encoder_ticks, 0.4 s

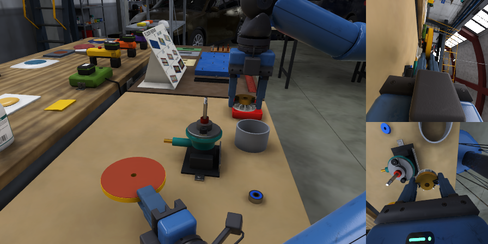R joints -24 3 108 0 -111 -80, 416 -67 187, 1 0 -100, -97 -24 -1, 55. L joints 29 9 39 107 -72 -45, 523 230 96, 80 -59 0, 0 0 100, 10. Torso joints 845. Base. Camera 336 523 416, 34 -83 -44, -92 -39 1
1776,2084,3279,2047,786,1139,55,2379,2147,2492,3267,1226,1537,10,845,0,0,2048

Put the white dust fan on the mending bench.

1760,2020,3267,2048,862,1156,45,2379,2147,2492,3269,1225,1536,0,845,0,0,2048
